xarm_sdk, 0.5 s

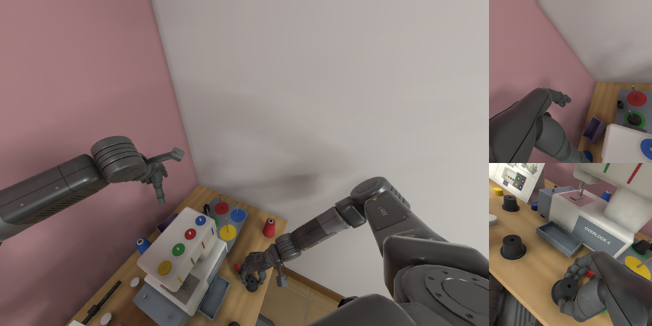R 240 -120 25, -26 16 -95, 51 86 0, 31, tips 15 23 124, 24 69 125, 6 69 125, -10 40 65, -21 39 59. L 489 101 385, 0 0 -100, -100 0 0, 96, tips 15 12 123, 23 -106 124, 6 -106 125, -10 -40 66, -21 -39 59. Base. Camera 72 -29 778, 72 -26 -64, -33 -94 0
right.set_servo_cartesian([239.8, -119.6, 25.1, 179.8, -17.7, 149.4])
right.set_gripper_position(276)
right.move_thumb(15.1, 23.2, 124.3)
right.move_index(24.0, 69.1, 125.4)
right.move_middle(6.2, 69.5, 124.7)
right.move_ring(-10.1, 40.3, 65.3)
right.move_little(-21.4, 39.4, 58.8)
left.set_servo_cartesian([489.4, 101.3, 384.7, 179.9, 0.0, -90.0])
left.set_gripper_position(850)
left.move_thumb(15.1, 12.3, 123.0)
left.move_index(23.2, -105.6, 124.3)
left.move_middle(5.9, -106.2, 125.3)
left.move_ring(-10.0, -40.1, 66.5)
left.move_little(-21.0, -38.6, 59.4)
base.move(0.0, 0.0, 0.0)

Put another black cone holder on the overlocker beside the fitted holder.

right.set_servo_cartesian([266.0, -117.3, 72.9, 179.9, -17.3, 142.8])
right.set_gripper_position(143)
right.move_thumb(16.2, 33.4, 122.3)
right.move_index(23.0, 62.7, 124.3)
right.move_middle(6.3, 65.5, 123.7)
right.move_ring(-9.9, 39.9, 59.5)
right.move_little(-20.6, 39.3, 54.8)
left.set_servo_cartesian([489.2, 101.2, 384.8, 179.9, 0.1, -90.0])
left.move_thumb(15.1, 12.0, 123.1)
left.move_index(22.6, -105.7, 124.2)
left.move_middle(5.5, -106.2, 125.3)
left.move_ring(-10.1, -40.5, 66.1)
left.move_little(-20.7, -38.6, 59.4)
